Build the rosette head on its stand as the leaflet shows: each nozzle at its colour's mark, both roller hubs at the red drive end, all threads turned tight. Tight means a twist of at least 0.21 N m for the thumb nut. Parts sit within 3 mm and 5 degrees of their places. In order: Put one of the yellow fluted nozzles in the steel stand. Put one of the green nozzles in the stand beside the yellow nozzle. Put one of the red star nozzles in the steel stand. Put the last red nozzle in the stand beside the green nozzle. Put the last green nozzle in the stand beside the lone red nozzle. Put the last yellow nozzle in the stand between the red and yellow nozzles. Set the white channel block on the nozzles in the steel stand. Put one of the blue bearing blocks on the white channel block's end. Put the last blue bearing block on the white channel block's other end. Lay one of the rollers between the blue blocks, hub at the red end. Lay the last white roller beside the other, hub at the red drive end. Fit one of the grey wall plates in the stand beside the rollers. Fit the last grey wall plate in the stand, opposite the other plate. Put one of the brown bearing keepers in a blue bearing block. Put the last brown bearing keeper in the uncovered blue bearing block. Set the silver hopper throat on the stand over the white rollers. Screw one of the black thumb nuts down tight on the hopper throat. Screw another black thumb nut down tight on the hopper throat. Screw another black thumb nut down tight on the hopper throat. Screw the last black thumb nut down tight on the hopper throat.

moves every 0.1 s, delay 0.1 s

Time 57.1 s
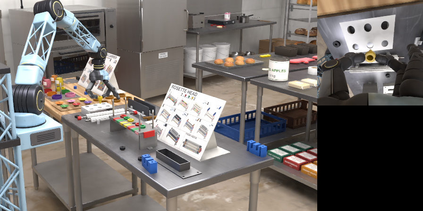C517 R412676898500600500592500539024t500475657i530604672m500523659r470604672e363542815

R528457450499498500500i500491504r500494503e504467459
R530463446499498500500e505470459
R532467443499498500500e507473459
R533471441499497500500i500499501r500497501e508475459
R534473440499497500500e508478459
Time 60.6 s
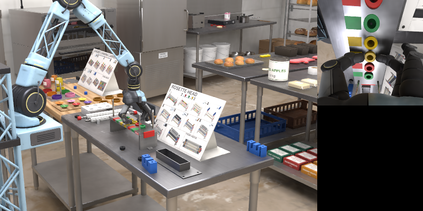C517 R466684796500600500584500554028t500473657i530595676m500525660r470595676e394527778

Rt500497500m500502499
Rt500494501i500510495m500505500r500510495
Rt500493501i500517491m500506500r500519490
Rt500496501i500517490m500504501r500520488
R500498500t500499500i500516489m500501501r500516489
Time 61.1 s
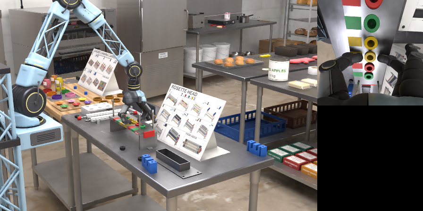C517 R466684796500600500584500554039t500468658i530609669m500530659r470612667e394527778

R500490502500501500500t500497501i500512491m500503501r500507495e492497499
R499479506500503500500t500494503i500511491m500506503r500507495e485493497
R499466517500508500500t500491508i500508494m500509508r500506495e478490496
R499456527500514500500t500489512m500511513r500505495e474489496
R498451536500519500500t500488515m500507513r500505496e473491499
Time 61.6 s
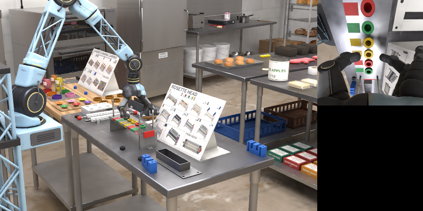C517 R466674801500600500588500547053t500461663i530623658m500538665r470618663e388524776

R498449542500522500500t500488511m500509510e474493502
R498452548500525500500t500488507m500511506r500508493
R499459553500526500500t500489502m500513503r500505496
R499475557500527501500t500489500m500513501
R500492559500527501500t500489499m500512500
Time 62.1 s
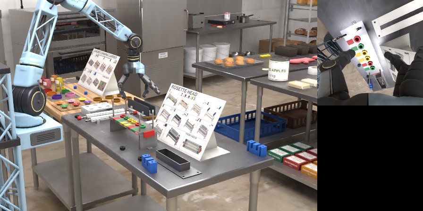C517 R466650826501600500600499503091t500441677i530625657m500556678r470624657e376523781

R504514557500528500500t500489499m500512499
R507531554500528500500t500489500m500511500
R513544548501529500500t500492500
R519548544501529500500m500504500e515542553
R528546537501528499500e519546549
